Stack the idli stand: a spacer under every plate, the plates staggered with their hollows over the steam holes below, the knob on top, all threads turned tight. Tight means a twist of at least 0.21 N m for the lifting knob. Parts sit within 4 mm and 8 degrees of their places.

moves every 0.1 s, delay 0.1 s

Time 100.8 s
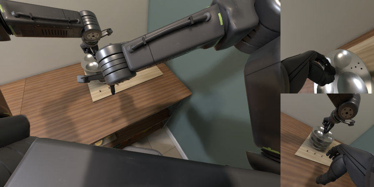C556 R469581315483598496481500598064t512501605i518577605m503577605r489578602l477577591e555519301 L437587370500600500572500431024t513479604i520442605m505443604r492466552l482467547e402522301

L501505499500511500500r500500498l500500498
L500505499500523500500e486504490
L501505499500536500500r500500498l500500498e475512484
L501505498499548500500e463529478
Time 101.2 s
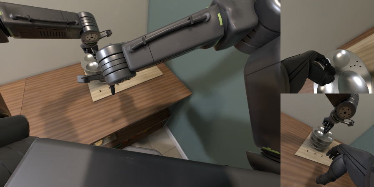C556 R469581315483598496481500598064t512501605i518577605m503577605r489578602l477577591e555519302 L437588370500600500564500423024t513480604i520443605m505443604r492466550l482466545e400522300

L501505498499557500500e459541475
L500505498500562500500r500499498l500499499e463540474
L500505498501565500500
L500505498501566500500
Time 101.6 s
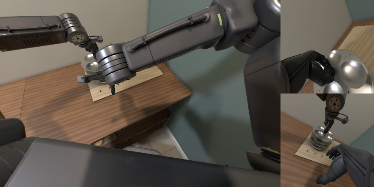C556 R470581315483598496481500598064t512501605i518577605m503577605r489578602l477577591e555519302 L437588370500600499510499401024t512479604i520443605m505443604r492466548l482466544e388532292

L500505498501566500500
L500505499501566500500r499499499
L500505499501566499500
L500504499500564499500
